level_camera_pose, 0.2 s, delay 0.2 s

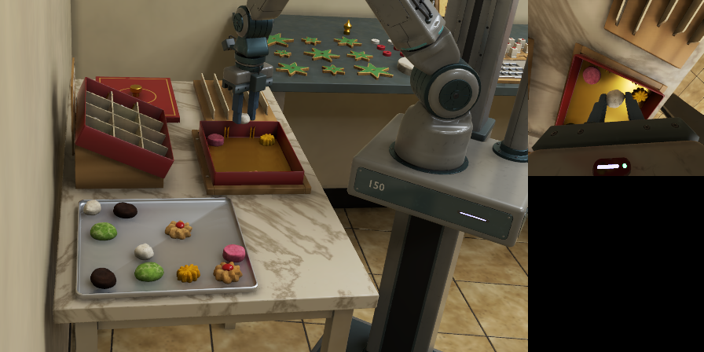R 23 694 1581, 0 100 0, 75 0 66, 32. Base. Camera 755, 5 47 88, 100 -10 0
R506674645500600500575500566032 B500500500

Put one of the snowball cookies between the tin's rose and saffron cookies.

R505684646500600500575500566031
